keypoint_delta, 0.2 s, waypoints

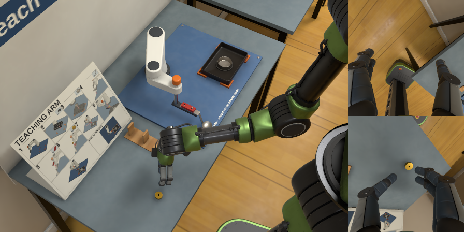R -29 1219 590, -9 95 -30, 21 -28 -94, 38, tips 0 -28 145, 12 27 146, -12 27 146. L -251 1134 198, -12 99 8, -19 -10 98, 126, tips 0 75 145, 12 -74 147, -12 -74 147. Base. Camera 2092, 1 82 57, 100 -1 0

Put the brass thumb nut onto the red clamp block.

R485505469502501525531516532t500501499i500500500m500500500 L500500500500500500500500500 B500500500
